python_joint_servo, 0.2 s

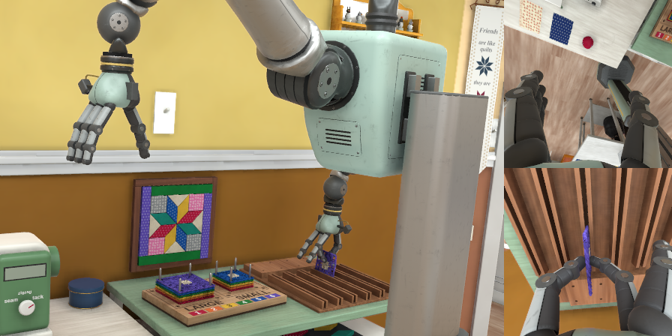R joints 24 60 -38 69 -70 -20 7, 439 -524 82, 1 3 -100, 28 96 4, 1, tips 0 -11 144, 23 95 135, 0 7 146, -23 96 134. L joints 11 124 -7 129 -71 29 -141, 341 443 484, 0 0 -100, 0 -100 0, 126, tips 0 76 145, 23 -74 147, 0 -74 147, -23 -74 147. Torso joints 929. Base. Camera -561 1167 635, 61 -78 -14, -77 -63 8
right.servo_j([0.411, 1.047, -0.659, 1.211, -1.215, -0.343, 0.129])
right.gripper.move(0.001)
right.move_thumb(0.000, -0.011, 0.144)
right.move_index(0.023, 0.095, 0.135)
right.move_middle(0.000, 0.007, 0.146)
right.move_ring(-0.023, 0.096, 0.134)
left.servo_j([0.198, 2.169, -0.126, 2.260, -1.244, 0.507, -2.467])
left.gripper.move(0.126)
left.move_thumb(0.000, 0.076, 0.145)
left.move_index(0.023, -0.074, 0.147)
left.move_middle(0.000, -0.074, 0.147)
left.move_ring(-0.023, -0.074, 0.147)
torso.move(0.929)
base.move(0.000, 0.000, 0.000)

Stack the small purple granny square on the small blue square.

right.servo_j([0.402, 1.083, -0.634, 1.268, -1.244, -0.325, 0.173])
right.gripper.move(0.000)
right.move_thumb(0.000, 0.000, 0.140)
right.move_index(0.023, 0.088, 0.139)
right.move_middle(0.000, -0.009, 0.137)
right.move_ring(-0.023, 0.089, 0.139)
left.servo_j([0.200, 2.169, -0.127, 2.261, -1.245, 0.507, -2.467])
